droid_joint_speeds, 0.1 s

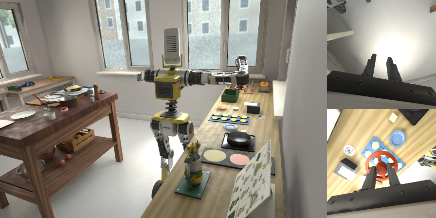R joints 71 100 -53 112 -80 105 138, 296 -469 327, 0 0 -100, -84 55 0, 27. L joints 71 48 -83 99 77 -84 19, 451 220 127, 0 0 -100, 52 86 0, 28. Torso joints 459. Base. Camera -1515 -725 807, 83 44 -35, 45 -89 -6

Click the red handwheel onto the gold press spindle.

[0.01, 0.01, 0.00, 0.02, 0.01, 0.00, 0.01, 1.00, 0.00, 0.02, 0.00, 0.02, 0.00, 0.00, 0.00, 0.75, 0.000, -0.190, 0.004, -0.38]
